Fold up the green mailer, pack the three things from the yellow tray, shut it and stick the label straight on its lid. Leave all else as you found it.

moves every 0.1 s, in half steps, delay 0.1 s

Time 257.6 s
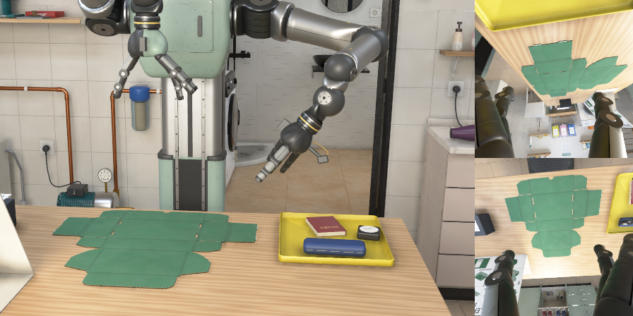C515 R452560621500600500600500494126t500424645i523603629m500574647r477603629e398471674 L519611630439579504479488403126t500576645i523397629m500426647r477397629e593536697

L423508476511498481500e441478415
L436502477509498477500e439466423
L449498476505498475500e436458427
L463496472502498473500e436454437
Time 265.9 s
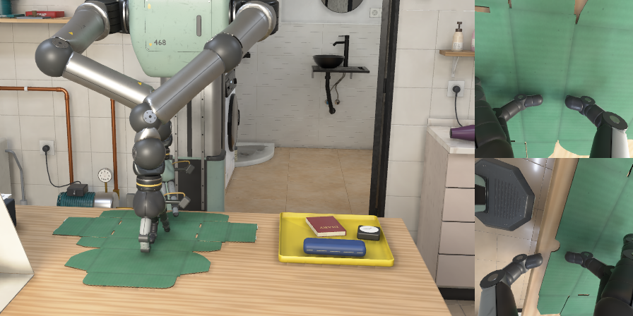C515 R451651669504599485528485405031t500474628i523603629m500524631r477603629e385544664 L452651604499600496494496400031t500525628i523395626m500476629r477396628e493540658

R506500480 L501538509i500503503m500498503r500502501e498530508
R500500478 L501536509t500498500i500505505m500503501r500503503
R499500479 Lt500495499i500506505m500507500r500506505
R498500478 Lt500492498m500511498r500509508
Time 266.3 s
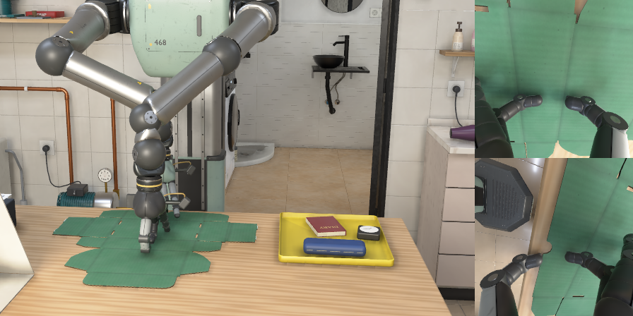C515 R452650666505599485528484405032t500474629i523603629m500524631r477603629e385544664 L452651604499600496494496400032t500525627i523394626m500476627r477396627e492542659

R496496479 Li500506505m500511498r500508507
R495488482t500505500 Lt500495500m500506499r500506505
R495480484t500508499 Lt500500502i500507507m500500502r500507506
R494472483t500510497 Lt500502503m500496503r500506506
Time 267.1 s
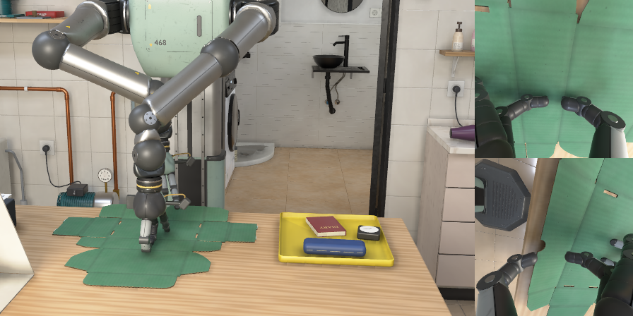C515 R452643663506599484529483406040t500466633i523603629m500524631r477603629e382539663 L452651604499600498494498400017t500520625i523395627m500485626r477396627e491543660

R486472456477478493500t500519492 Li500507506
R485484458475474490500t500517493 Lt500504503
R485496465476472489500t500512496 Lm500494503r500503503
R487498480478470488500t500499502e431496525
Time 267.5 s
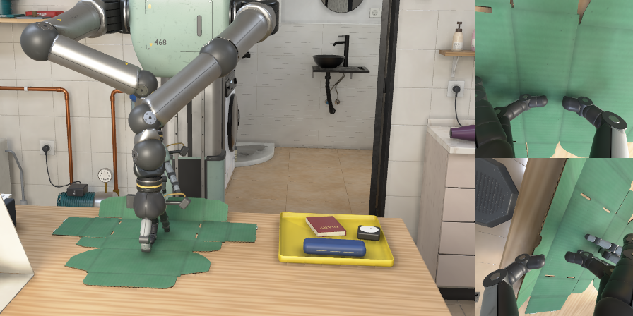C515 R450636655514595471541468414025t500481625i523603629m500524631r477603629e374535665 L452651605499600498494498400020t500521625i523396628m500483627r477397628e490543660

R487496487482468487500t500492505 Li500506505r500503503
R488496489486468490500t500490505 Li500506505
R487496487488468489500 Li500505505r500504504
R486498485488466489500 Li500504504
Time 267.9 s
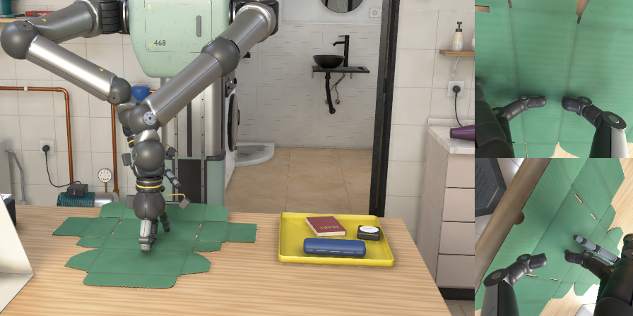C515 R448636651529589464556454431027t500479628i523603629m500524631r477603629e360534671 L452651604499600498494498400021t500520625i523395626m500482626r477396627e491543659

R485500484492466491500 Lr500505504
R485502481496464493500 Lr500504504
R486506478497464495500
R487512475497464495500e480508517 Lr500505504
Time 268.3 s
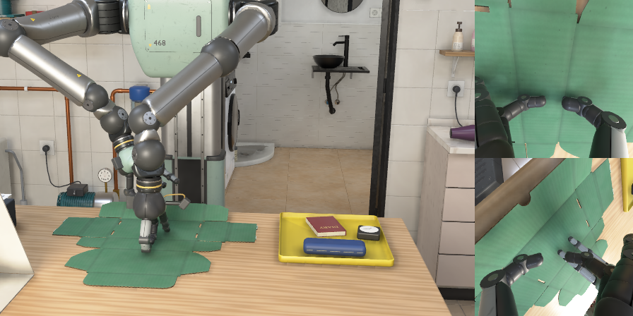C515 R445635648543584468568446450031t500475629i523603629m500524631r477603629e349533677 L452651604499600498494498400021t500520625i523395627m500481626r477395627e491543659

R488520474498464497500 Lr500504503
R491524475499466498500
R496514483500480500500
Lm500495504r500503503
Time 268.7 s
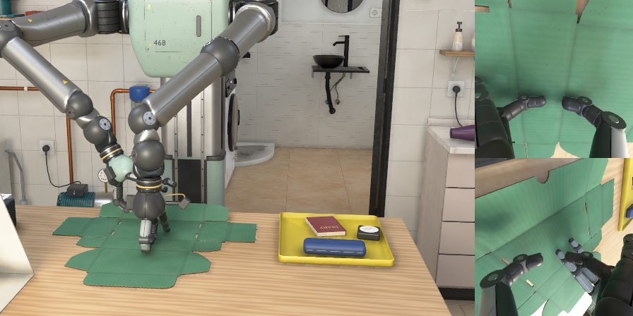C515 R442639643552583479577444471031t500475629i523603629m500524631r477603629e347534679 L452651604499600498494498400021t500521625i523395627m500481626r477395627e491543659

hold
R503498501500500500500
R503494501501502502500
R505474504503514505500
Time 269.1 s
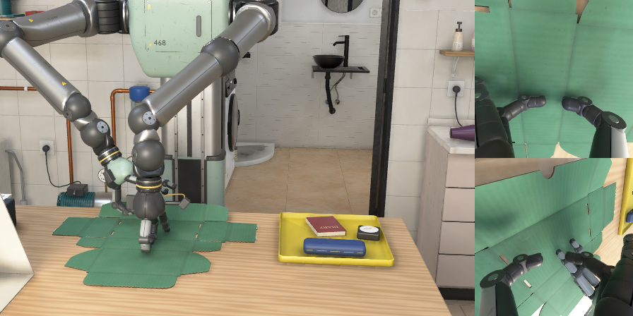C515 R442640642553583481578444473031t500475629i523603629m500524631r477603629e348534679 L452651604499600498494498400022t500521625i523395627m500481626r477395627e491543659

R509454506504526510500
R511446510506532513500
R512450516509532513500
R512470526510532512500e535472473
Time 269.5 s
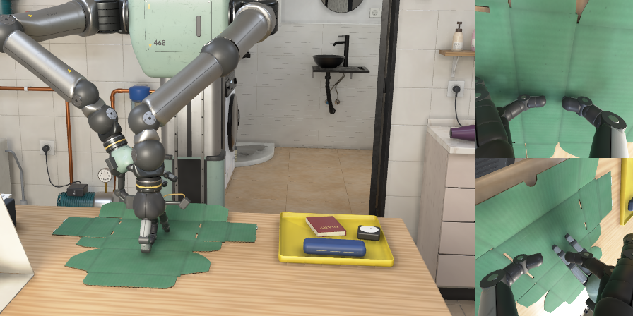C515 R443632643544586476575449458031t500475629i523603629m500524631r477603629e348530677 L452651604499600498494498400022t500521625i523395627m500481626r477395627e491543659

R513488535509532511500
R514500541511530510500
R514504544512532511500
R514506544512532511500
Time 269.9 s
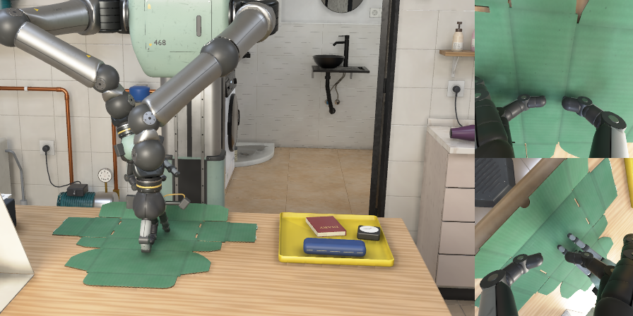C515 R445628650531591474567459438031t500475629i523603629m500524631r477603629e356526672 L452651604499600498494498400022t500521625i523395627m500481626r477395627e491543659

R515506542511532510500
R515506545511532510500
R514504544514532510500e567502474
R514506544514532510500e570500476
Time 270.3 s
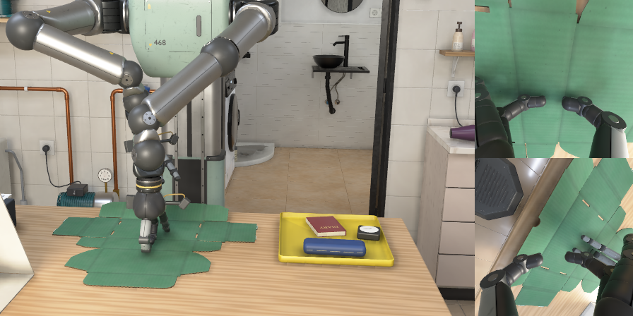C515 R448629660519595476552469420031t500475629i523603629m500524631r477603629e368528666 L452651604499600498494498400022t500521625i523395627m500481626r477395627e491543659

R513506539511530510500
R507504526506520506500
hold
hold
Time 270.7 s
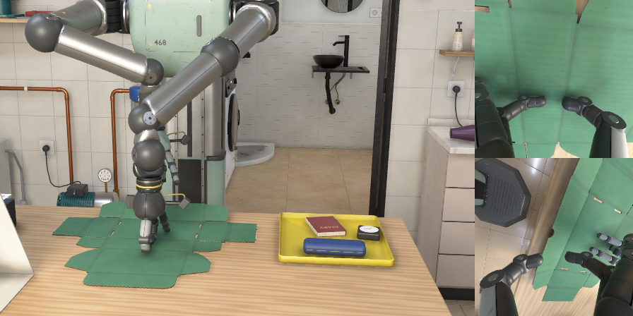C515 R450630668508598480536479409031t500475629i523603629m500524631r477603629e380529662 L452651604499600498494498400022t500521625i523395627m500481626r477395627e491543659

hold
hold
hold
R503500498
hold
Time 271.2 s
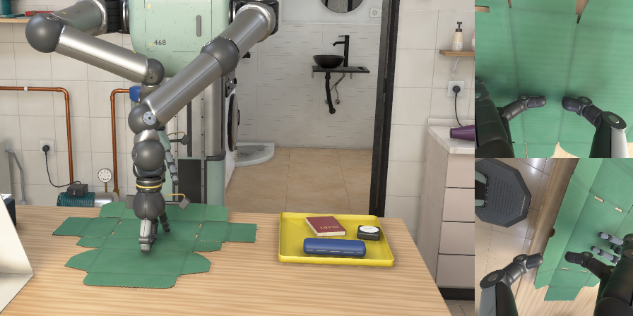C515 R450630668508598480536479409031t500475629i523603629m500524631r477603629e380529662 L452651604499600498494498400022t500521625i523395627m500481626r477395627e491543659

hold
hold
R497512488488490496500 L500534507
R493526478479482492500
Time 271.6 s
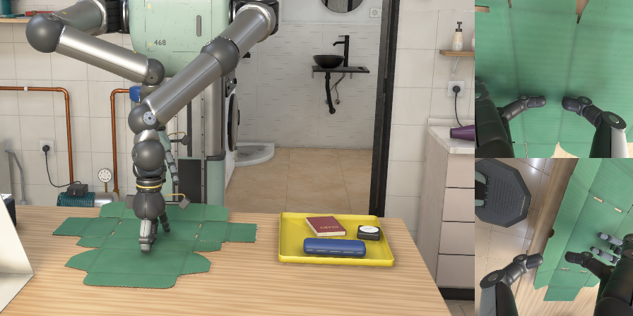C515 R450631667509597479536478410031t500475629i523603629m500524631r477603629e381529662 L452651604499600498494498400022t500521625i523395627m500481626r477395627e491543659

R493544493477486491500
R498556511479494490500e460568523 L500536507
R501554516481498489500e455576534
R498544508485500491500e458558531
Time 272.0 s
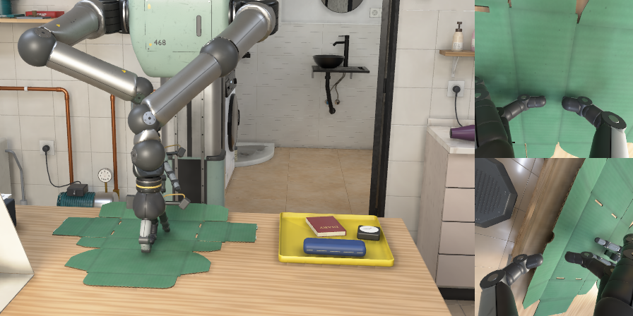C515 R449641667518592465542461418031t500475629i523603629m500524631r477603629e374538666 L452651604499600498494498400022t500521625i523395627m500481626r477395627e491543660

R498526489487502494500e473526517
R498510475490500495500
R500492467492498495500
R498478463495496496500
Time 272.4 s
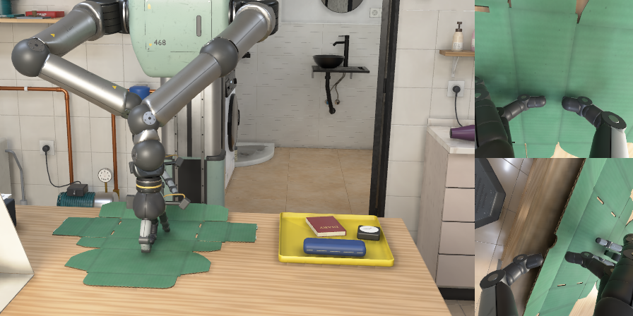C515 R449645663522588457540452422031t500475629i523603629m500524631r477603629e367545670 L452651604499600498494498400022t500521625i523395627m500481626r477395627e490543660

R499462458500490500500
R497456454505484504500e485446491
R493466455507476503500t500501499e477444498
R489476460503470501500e465454508
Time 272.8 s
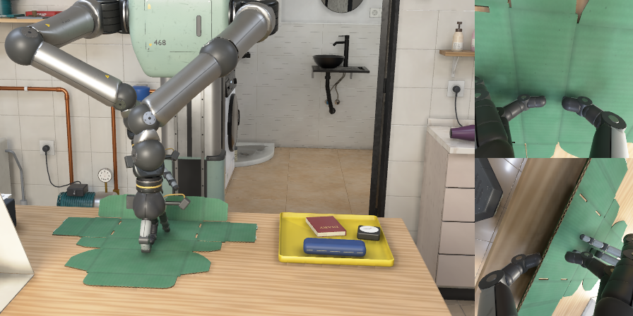C515 R448638655525588460547452426034t500472630i523603629m500524631r477603629e364538669 L452651604499600498494498400022t500521625i523395627m500481626r477395627e490543660

R483486470495466496500t500503498e447472522
R482492476492464491500t500504498e437498538
R482498476492464491500t500504498e439510542
R482502476493464493500t500504499e455506534
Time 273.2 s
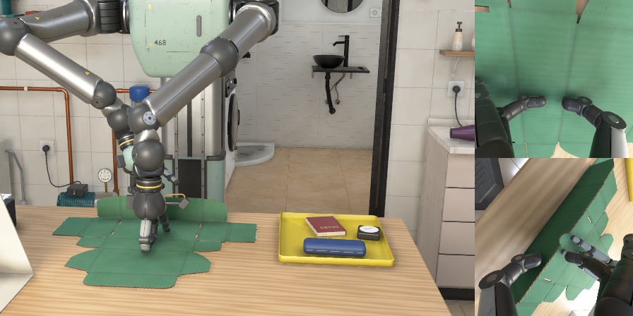C515 R445635650538586465562448441033t500473629i523603629m500524631r477603629e354532674 L452651604499600498494498400022t500521625i523395627m500481626r477395627e490543660

R483508473494462494500t500504499
R484512472497460495500
R485520469499460498500e489508509
R488524470500464500500e501516502
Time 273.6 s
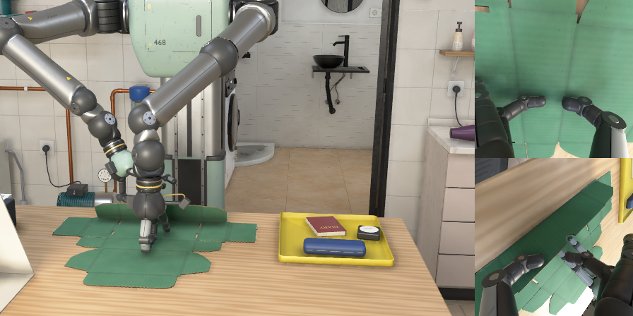C515 R442637645550583474574444463029t500477627i523603629m500524631r477603629e347532679 L452651604499600498494498400022t500521625i523395627m500481626r477395627e490543660

R493520481500478500500t500499501
Rt500497502
R496508483t500496503
Rt500495503
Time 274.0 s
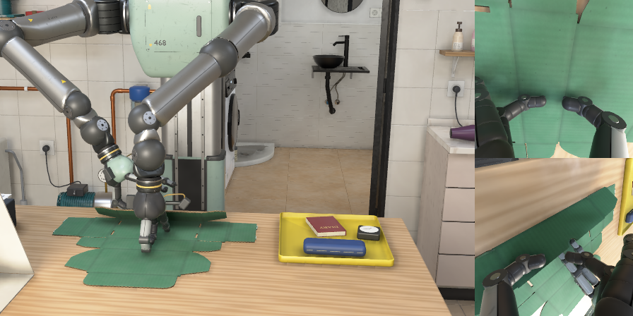C515 R442639643553583481578444472027t500479627i523603629m500524631r477603629e347534679 L452651604499600498494498400022t500521625i523395627m500482626r477395627e490543660

Rt500494503
R494506490498496497500t500494503
R481494512495488489500t500493503
R470484538494482483500
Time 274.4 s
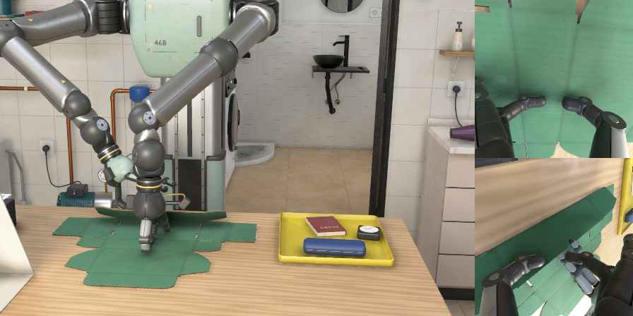C515 R442638643554582482577443472029t500477628i523603629m500524631r477603629e347534679 L452651604499600498494498400022t500521625i523395627m500482626r477395627e490544660

R462484560493480478500t500494502
R458488565495480477500t500496501e434516578
R452500559496482479500
R449508550496486483500t500499500
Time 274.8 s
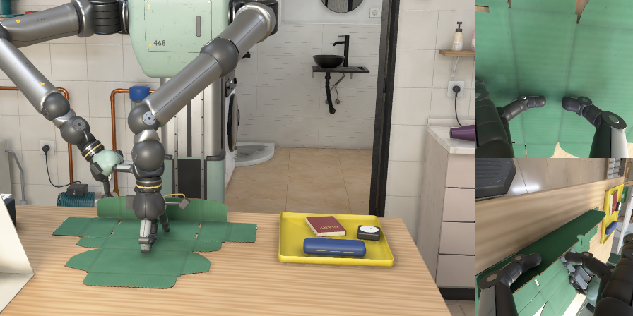C515 R433635655567572486571431485034t500471630i523603629m500524631r477603629e333535693 L452651604499600498494498400022t500520625i523395627m500481626r477395627e491543659

R444512536497492488500t500501499
R445510518500494493500t500503499e474506548
R463502490t500503499
R484496468
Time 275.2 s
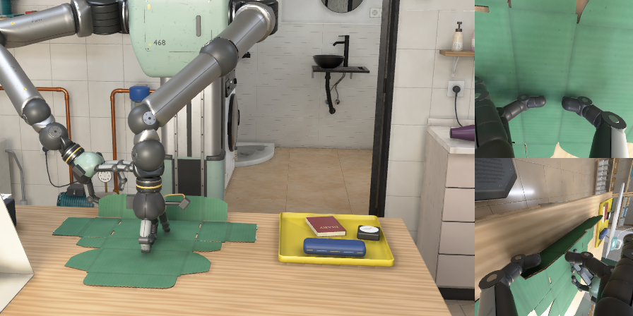C515 R421637661574567489566426491034t500472630i523603629m500524631r477603629e325537705 L452651604499600498494498400022t500520625i523395627m500481626r477395627e491543660

R500494455
R505496452
R514496451t500501500
R523498454
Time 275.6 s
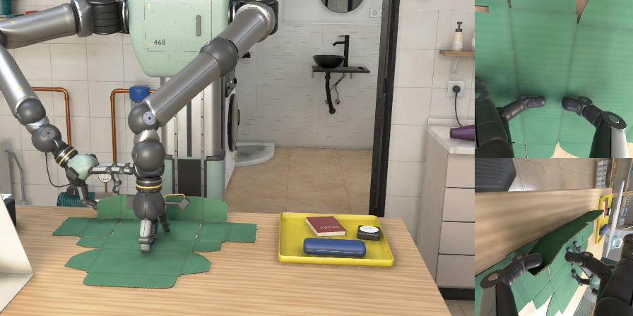C515 R420636652574567490566426491032t500473629i523603629m500524631r477603629e327537703 L452651604499600498494498400022t500520625i523395627m500481626r477395627e490543660

R536498460t500502499
R546498468500500504500
R554498484500498512500
R557496499502496518500e536490453
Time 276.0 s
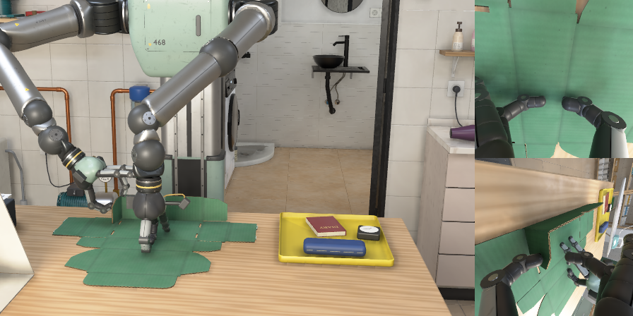C515 R428636644572569490568427490031t500474629i523603629m500524631r477603629e333538695 L452651604499600498494498400022t500520625i523395627m500481626r477395627e491543660

R557496516502492522500e542482447
R553500528503490527500
R544506536501490528500
R534508538502490525500
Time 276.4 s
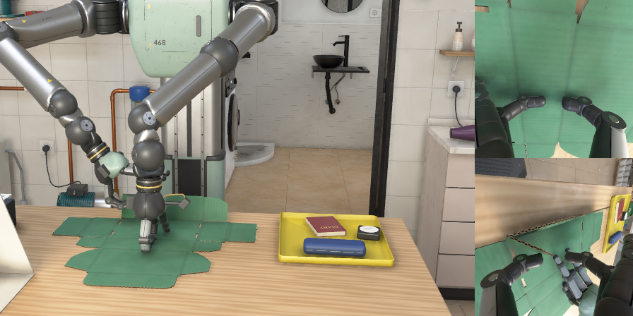C515 R439636648560580495580440494031t500475628i523603629m500524631r477603629e341535685 L452651604499600498494498400022t500520625i523395627m500481626r477395627e491543660

R526510538501492521500
R520506532501494516500
R501482502502500511500
R481456467500506504500t500500501
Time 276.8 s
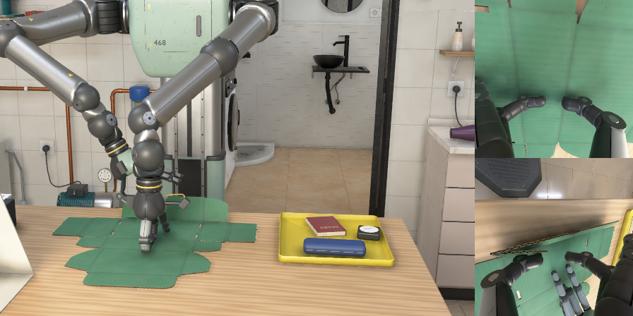C515 R444637655548588499588452498031t500475628i523603629m500524631r477603629e349534678 L452651604499600498494498400022t500520625i523395627m500481626r477395627e491543660

R470442450500510500500e484454505
R473446453500508500500e485462507
R483466470t500499500e492480505
R495490489501502502500e498494501
